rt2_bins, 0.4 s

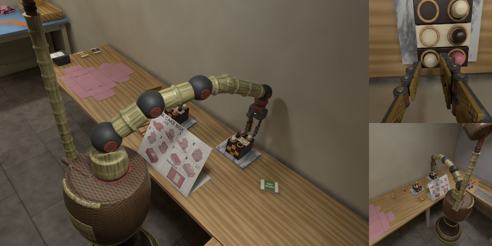R 743 -412 165, 0 1 -100, 24 97 0, 31. Base. Camera -502 -670 1222, 66 38 -65, 54 -84 7

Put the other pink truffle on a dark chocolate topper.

0 128 128 142 128 128 128 195 128 128 128
